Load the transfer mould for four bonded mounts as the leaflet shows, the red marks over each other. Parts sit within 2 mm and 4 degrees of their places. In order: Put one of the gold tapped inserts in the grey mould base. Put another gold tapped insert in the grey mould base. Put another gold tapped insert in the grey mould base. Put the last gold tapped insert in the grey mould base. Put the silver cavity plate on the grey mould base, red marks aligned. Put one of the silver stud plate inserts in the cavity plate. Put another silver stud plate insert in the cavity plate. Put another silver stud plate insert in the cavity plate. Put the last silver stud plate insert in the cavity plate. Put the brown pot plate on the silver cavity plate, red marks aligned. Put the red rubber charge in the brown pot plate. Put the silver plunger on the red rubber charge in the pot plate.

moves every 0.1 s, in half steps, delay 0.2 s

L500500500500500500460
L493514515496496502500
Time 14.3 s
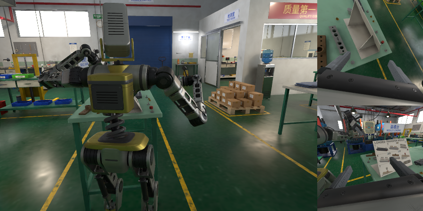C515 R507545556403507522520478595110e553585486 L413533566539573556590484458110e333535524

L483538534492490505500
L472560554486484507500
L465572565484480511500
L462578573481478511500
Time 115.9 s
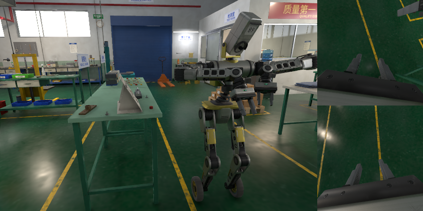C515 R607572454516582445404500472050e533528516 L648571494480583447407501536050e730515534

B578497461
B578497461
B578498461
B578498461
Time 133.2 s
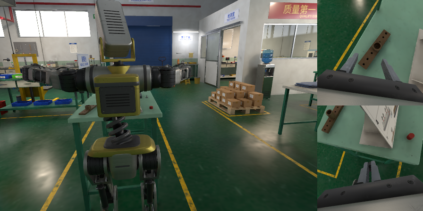C515 R452572555470585543582500557008e540528542 L356577586477583551591500542068e334523495

L498550563498476499500
L497538553500480500500
L498526537502488501500
L499516521500494500500
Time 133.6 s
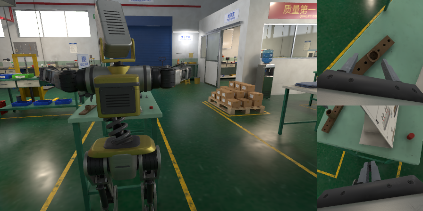C515 R452572555470585543582500557008e540528542 L355589601468583545582500558068e345527511

L499506509500496500500
hold
hold
hold
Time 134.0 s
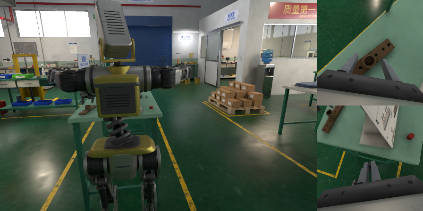C515 R452572555470585543582500557008e540528542 L354593606465583543577500563068e351529516

hold
L500514500
L502528501502502501500
L502536501
L500532500
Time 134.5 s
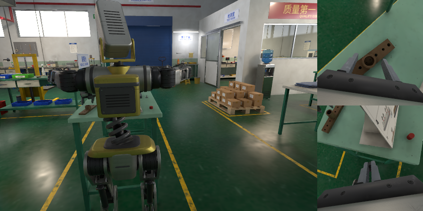C515 R452572555470585543582500557008e540528542 L354593606465583543577500563068e351530516

L500526500
L500518500
hold
hold
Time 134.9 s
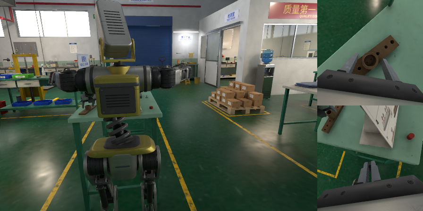C515 R452572555470585543582500557008e540528542 L355600606465583544578500563068e352533517

L500500500
L500500500500500500466
hold
hold
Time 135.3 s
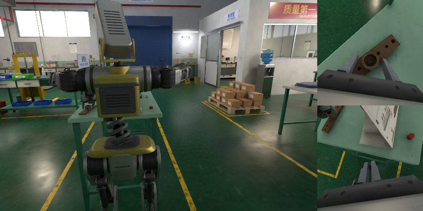C515 R452572555470585543582500557008e540528542 L355602606465583544578500563068e352534517

hold
L500496500
L500490500
L511476490500506500500
L532454476500514500500
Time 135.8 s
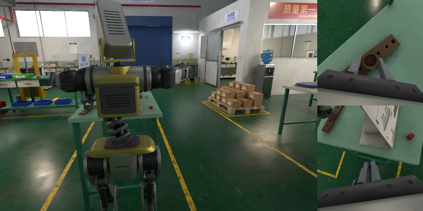C515 R452572555470585543582500557008e540528542 L355602606465583544578500563045e352534517

L557436460500522500500
L576430445503530499500
L585438436503534499500
L587442435503534499500
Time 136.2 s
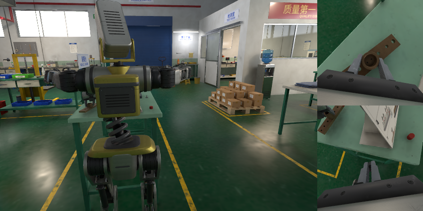C515 R452572555470585543582500557008e540528542 L363594599471584546585501553045e348530513

L587444435502532501500e480470475
L586446437502532501500e488472482
L583448437503536499500e487476480
L583448437503538499500e491480485
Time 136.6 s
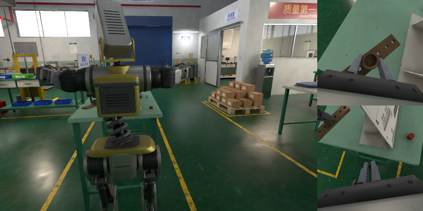C515 R452572555470585543582500557008e540528542 L381585585483584552595500531045e341524506

L581448438503538499500e494476487
L579450441503534499500e500480496
L562462452503526499500e502484497
L540470471504518500500e503486499
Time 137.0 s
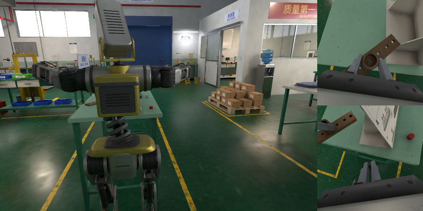C515 R452572555470585543582500557008e540528542 L397576572498584555600500505045e339520503

L521480485503510499500e501490498
hold
hold
hold
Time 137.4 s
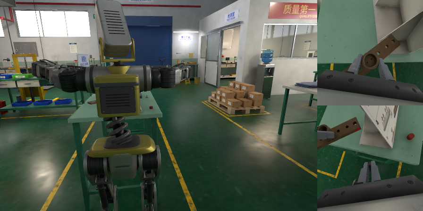C515 R452572555470585543582500557008e540528542 L405573567504583555600500494045e340517502

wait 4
L502490497
hold
hold
hold
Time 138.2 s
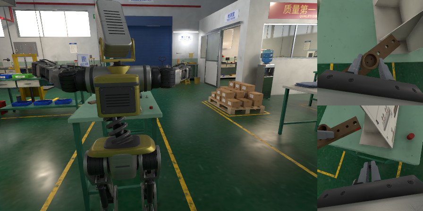C515 R452572555470585543582500557008e540528542 L405572567504583555600500494045e340517502

B498500501
B490500506
B478500515
L500490493 B471499521
B474499519
